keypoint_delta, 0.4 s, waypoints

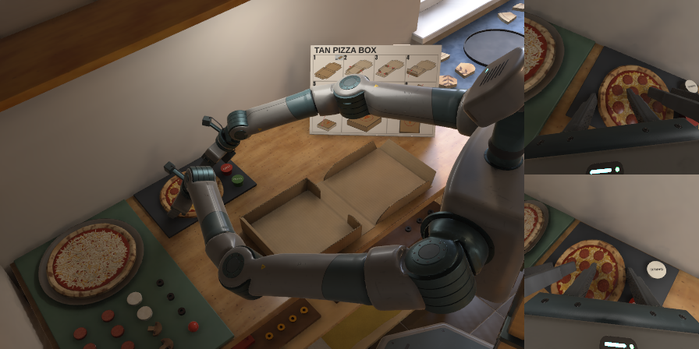R -309 1239 1248, -60 80 8, 42 23 88, 71. L -368 1241 1124, -44 80 41, 41 -23 88, 71. Base. Camera 1279, -6 71 70, 100 9 0

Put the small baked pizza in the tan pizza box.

R499500496503500504496498491 L502499502498499497504498510 B500500500
